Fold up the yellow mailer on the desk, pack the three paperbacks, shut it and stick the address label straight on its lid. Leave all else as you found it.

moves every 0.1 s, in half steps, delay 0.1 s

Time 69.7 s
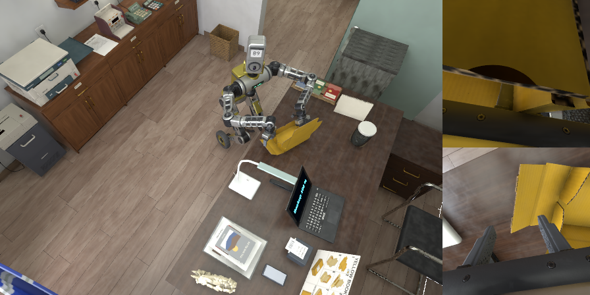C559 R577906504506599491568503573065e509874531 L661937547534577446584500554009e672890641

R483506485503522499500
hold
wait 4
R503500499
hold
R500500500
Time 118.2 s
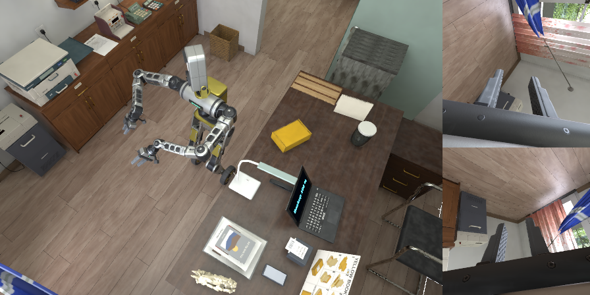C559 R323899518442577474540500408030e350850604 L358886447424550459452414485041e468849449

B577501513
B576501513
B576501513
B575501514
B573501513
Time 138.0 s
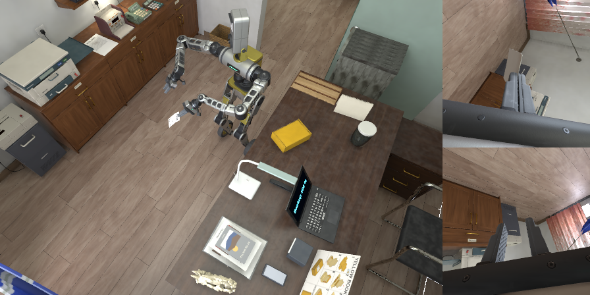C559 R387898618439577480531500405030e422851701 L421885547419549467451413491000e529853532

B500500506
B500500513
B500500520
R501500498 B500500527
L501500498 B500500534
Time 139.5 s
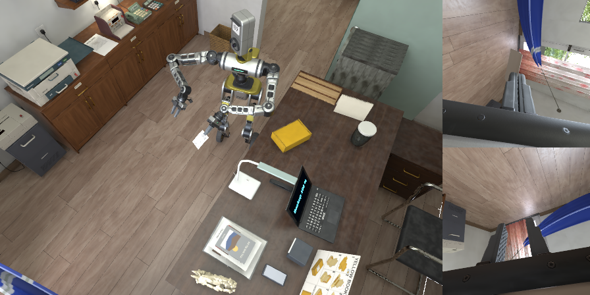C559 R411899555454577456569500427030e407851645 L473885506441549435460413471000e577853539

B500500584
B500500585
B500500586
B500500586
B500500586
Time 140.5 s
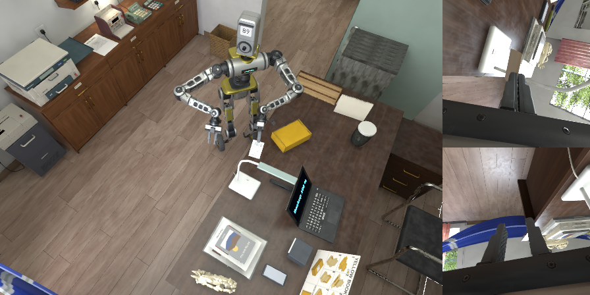C559 R485899497488577437598500481030e429851567 L564885493490549413485413453000e629853582

B500500570
B500500566
B500500561
B500500556
R497500501 L498500499 B500500550
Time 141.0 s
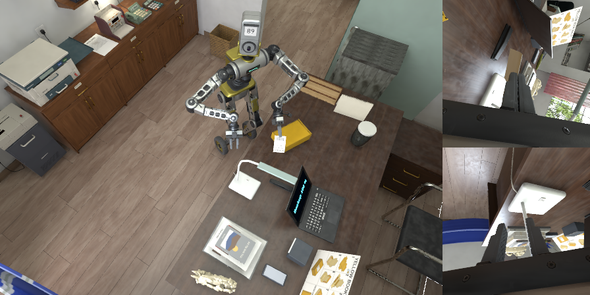C559 R523899488505577436600500507030e451851542 L600885505513549414497413450000e641853607

B500500544
B500500538
B500500531
B500500524
R498500499 L498500499 B500500517
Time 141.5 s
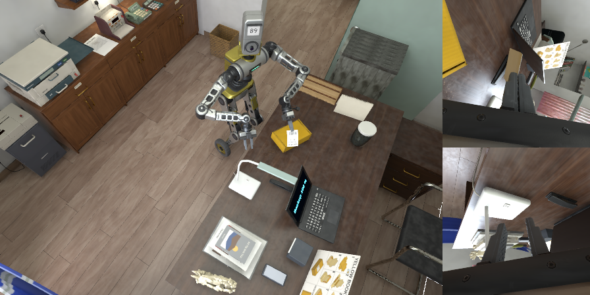C559 R546899488514577438597500522030e467851530 L620885516526549417505413451000e644853623

L496500498 B500500510
R498500499
hold
hold
hold
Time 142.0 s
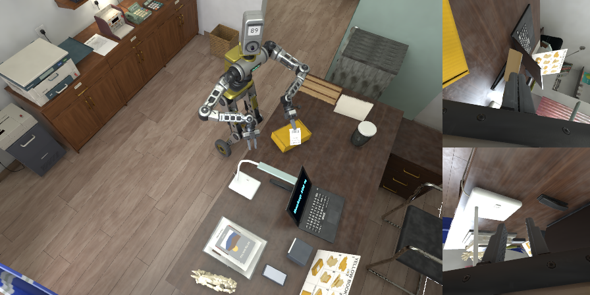C559 R551899488517577438597500526030e470851528 L624885519529549418507413451000e644853626

R549494519506486505500 L504526529495486497500
R595490537513472511500 L507552559488472497500
R620488546515466511500 L511564574485464495500
R618486545515466511500 L511560574485464495500
R617486547515466511500e611516478 L508560575485464495500
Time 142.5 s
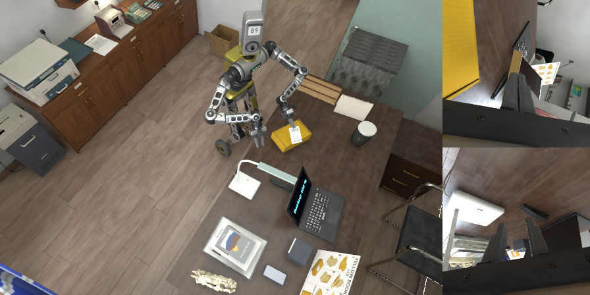C559 R567897494521582447591503541030e483856523 L626894529543543421512410458000e644862630

R617486547516466512500e614504484 L508558571485466495500
R615486546516466512500e614500493 L505538545491478496500
R613486545515466511500e615496502
R613486547515464511500e615492511
R614486548515464511500e615486520
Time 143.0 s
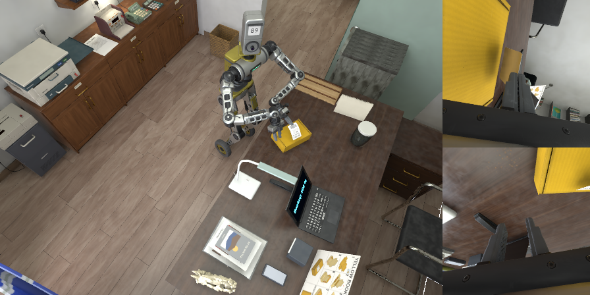C559 R598893507525591467573504568030e514858519 L627905543562533429517406471000e641874634

R613488547515466511500e617480529
R608494547513468511500e616478540
R592516549512474508500e596490544
R576542550506484505500e576504545
R555572551504492502500
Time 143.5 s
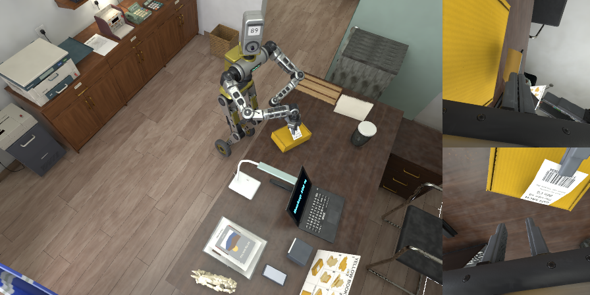C559 R627892520522597487550501587030e544853528 L627905542562534429517406470000e641874634

R540586550
R521562530
R506524510
hold
hold
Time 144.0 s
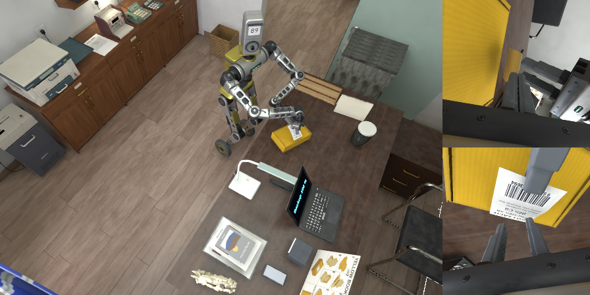C559 R636907529521597489547500589030e552859535 L627905542562534429517406470000e641874634

L500500500
hold
hold
R498500499
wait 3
L505516504
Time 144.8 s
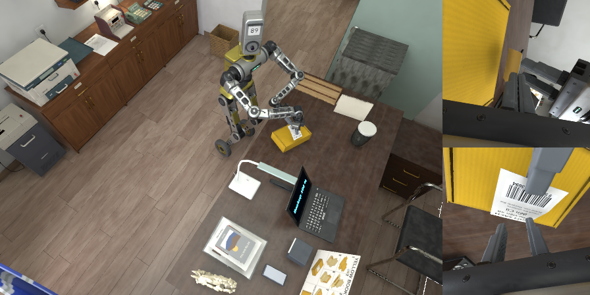C559 R636907529522597489547500588030e552859535 L627905542562534429517406470000e641874634

R500502500 L506534510
R499520502 L501548516
R499540502 L492550516e492518507
R499550502 L490548517
R500552500 L491540514
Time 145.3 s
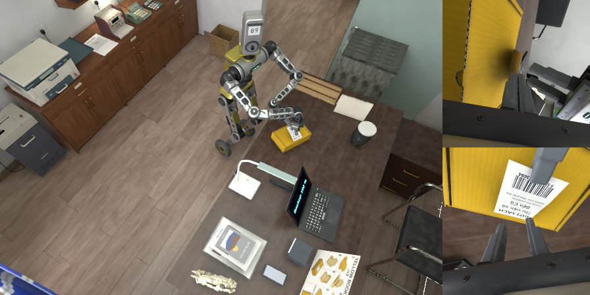C559 R635911529521597489547500588030e552861536 L627913545562534429517406470000e640877636

R502546501 L496526509
R500538500
R500530500
R499524502 L500500500500500500514
R501514503
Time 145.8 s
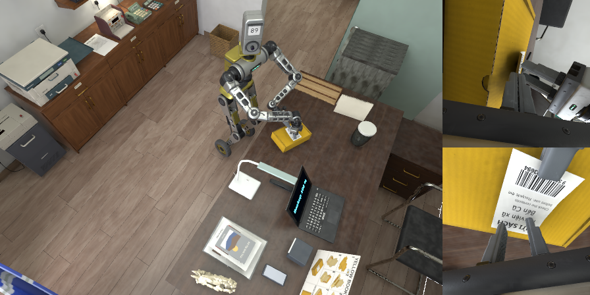C559 R635922529521597489547500588030e552866538 L626919547562534429517406470000e639880637

hold
R500506500
L496498503
L482490518
L477482538500500500526
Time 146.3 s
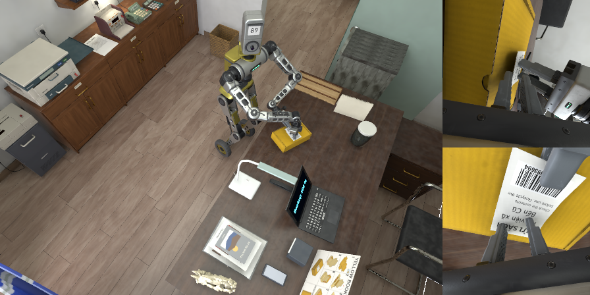C559 R635923529522597489547500588030e552867538 L626919547562533429517406470014e639880637

L514480553
R499504502 L562482561e553470565
R497496505 L587480564e559458581
R491488514 L589480565e553456589
R479488534500502500500 L589480565e544454594
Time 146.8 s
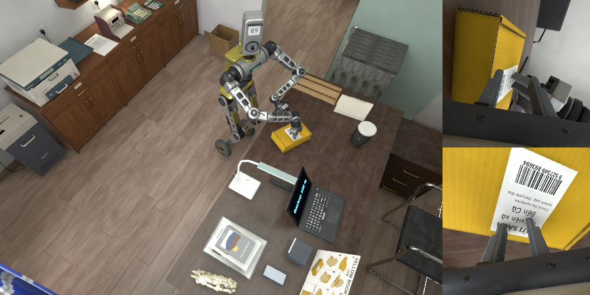C559 R635923530521597489547500588030e551867538 L633914561562534429517406470040e648875650

R471498551 L582480559e533456589
R477512538 L551488538e517472557
R490520515 L518496513
R498516504
R499506502
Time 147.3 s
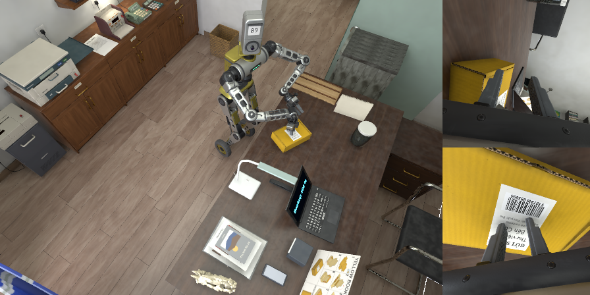C559 R630924538522597488547500588030e547870536 L649910573561534429517406470040e655867667

R497498505
R491490514
R480488533e487498489
R472498549e483504490
R477512538
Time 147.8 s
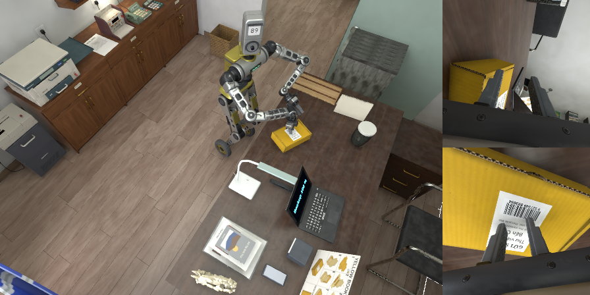C559 R628922541521597488547500588030e546870535 L649910573562534429517406470040e655867667

R490520517
R498514504
R500502500
R500464500
R497420501502498501530
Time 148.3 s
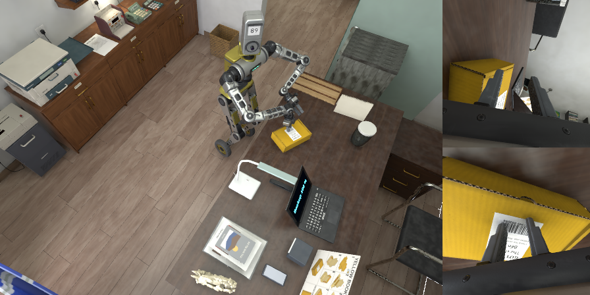C559 R625924546521597488547500588030e544871535 L649910573562533429517406471040e655867667

R480402499
R459414498500500500500
R436430496
R416440495
R404446496e427478463
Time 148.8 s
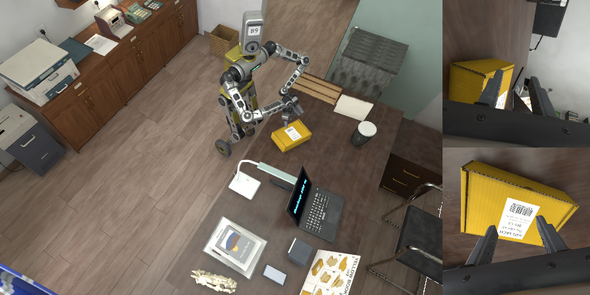C559 R617903546522597488547500588060e539864528 L649910573562533429517406470040e655867667

R402446495
R402446495
R410452497
R443470499
hold
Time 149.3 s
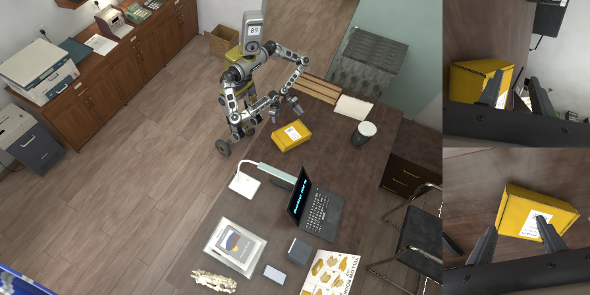C559 R593889545522597488547500588060e520859520 L649910573562533429517406470040e655867667

R498500499
hold
L503494504500500500520
L524472514
L547448527
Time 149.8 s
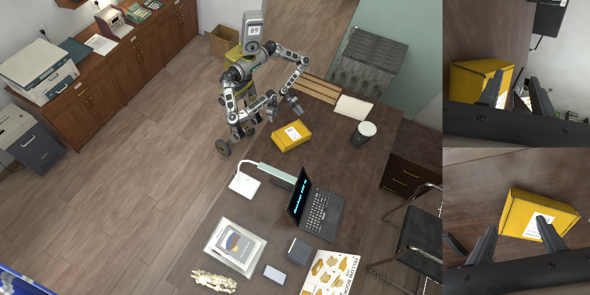C559 R590887545521597489547500588060e518858520 L650910573562534429517406470045e655867667

L555436533
L557434534
L558432532
L554438530
L533460520
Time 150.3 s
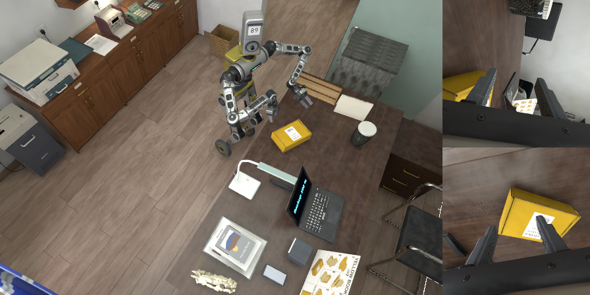C559 R590887545521597489547500588060e518858520 L664894581562534429517406470060e657855683

hold
hold
hold
hold
hold
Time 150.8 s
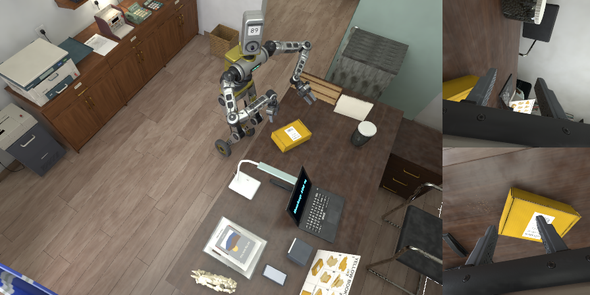C559 R590887545521597489547500588060e518858520 L668889584562534429517406470060e657851688

hold
hold
hold
hold
hold
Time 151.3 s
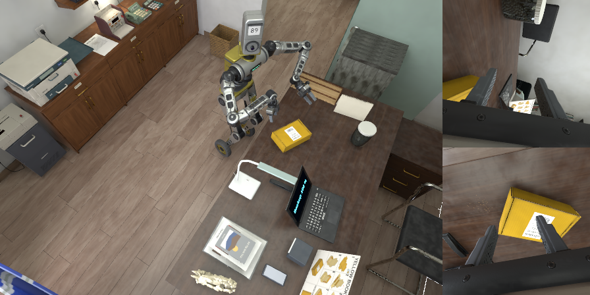C559 R590887545521597489547500588060e518858520 L668889584562534429517406470060e657851688

done
